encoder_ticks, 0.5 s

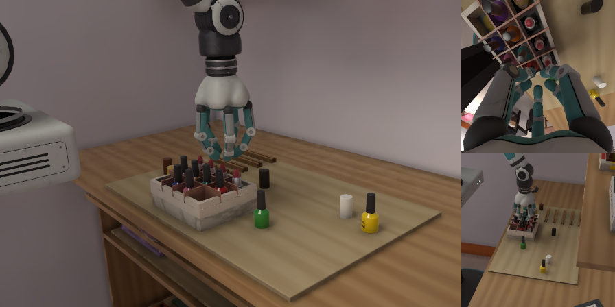R joints 4 17 127 1 36 73, 471 -24 1004, 0 1 -100, 21 -98 -1, 24, tips 0 -20 146, 19 -6 146, 12 16 146, -12 16 147, -19 -6 147. Torso joints 766. Base. Camera -30 -738 1270, 56 78 -30, 80 -60 -5
2092,2242,3489,2061,2463,2880,24,0,-20,146,19,-6,146,12,16,146,-12,16,147,-19,-6,147,766,0,0,2048

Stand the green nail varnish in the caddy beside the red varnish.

2213,2324,3434,2053,2435,2765,24,0,-19,146,19,-6,146,12,16,146,-12,16,147,-19,-6,147,766,0,0,2048
